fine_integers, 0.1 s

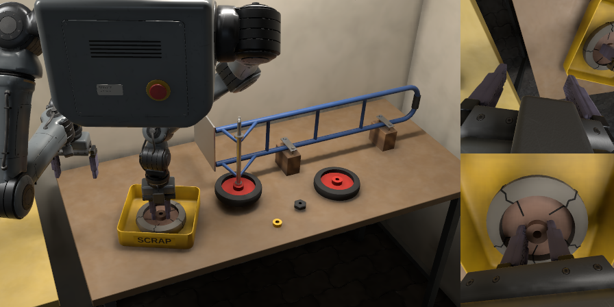R 249 15 38, 0 0 -100, 10 -99 0, 32. L 217 236 215, 0 0 -100, 0 -100 0, 94. Base. Camera -1124 -209 1242, 81 1 -58, 1 -100 0
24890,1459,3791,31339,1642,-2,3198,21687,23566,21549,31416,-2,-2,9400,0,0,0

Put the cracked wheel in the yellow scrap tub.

24925,1437,3753,31352,1623,33,5794,21707,23583,21565,31416,-6,-4,9400,12,6,3
